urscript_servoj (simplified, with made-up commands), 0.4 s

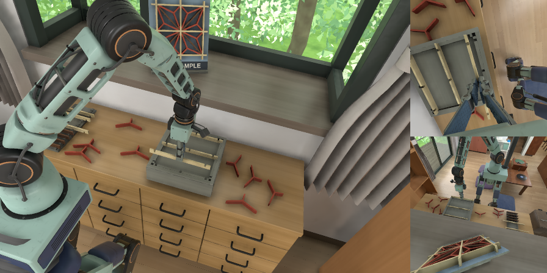R joints 55 38 23 111 -23 35 -108, 399 -269 157, 1 1 -100, -100 -1 -1, 5. Torso joints 285. Base. Camera -269 -451 934, 71 11 -69, 26 -96 12
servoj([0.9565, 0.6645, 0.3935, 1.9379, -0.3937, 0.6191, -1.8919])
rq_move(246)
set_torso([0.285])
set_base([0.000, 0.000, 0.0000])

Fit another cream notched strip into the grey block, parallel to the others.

servoj([0.9433, 0.7166, 0.3585, 1.9217, -0.4269, 0.5822, -1.8844])
rq_move(255)
set_base([0.000, 0.000, -0.0003])
